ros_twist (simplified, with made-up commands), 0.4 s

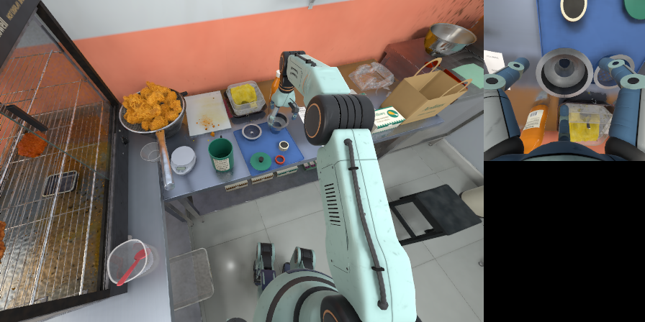R 646 125 106, -1 0 -100, 0 100 0, 116, tips 0 -67 146, 57 33 147, -57 33 147. Camera 42 218 723, 49 6 -87, 13 -99 0

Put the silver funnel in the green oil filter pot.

twist: {linear: {x: 0.001, y: 0.003, z: -0.056}, angular: {x: 0.00, y: 0.00, z: 0.00}}
gripper: {position: 0.103}
thumb: {thumb_x: 0.000, thumb_y: 0.016, thumb_z: 0.000}
index: {index_x: -0.011, index_y: -0.004, index_z: 0.000}
middle: {middle_x: 0.011, middle_y: -0.004, middle_z: 0.000}
